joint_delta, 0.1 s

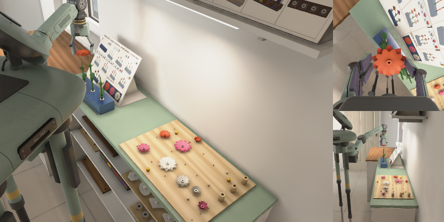R joints -50 113 76 55 77 114 149, 788 204 268, -1 -1 -100, 36 -93 1, 78. Torso joints 613. Base. Camera -362 -563 878, 78 19 -59, 29 -95 7

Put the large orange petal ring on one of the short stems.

R491472517502524468520496 B500500500
